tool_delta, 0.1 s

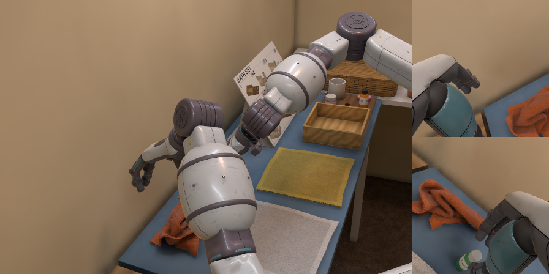R -13 789 1048, 1 100 -1, -97 1 24, 40, tips 22 28 153, 29 89 154, 6 88 155. L -149 659 892, 0 100 0, 92 0 -40, 119, tips 22 14 152, 30 -130 154, 6 -130 154. Camera 1693, -4 50 86, 100 8 0

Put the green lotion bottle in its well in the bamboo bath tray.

R500500517500500500497t500501500i500500500m500499500 L500500500
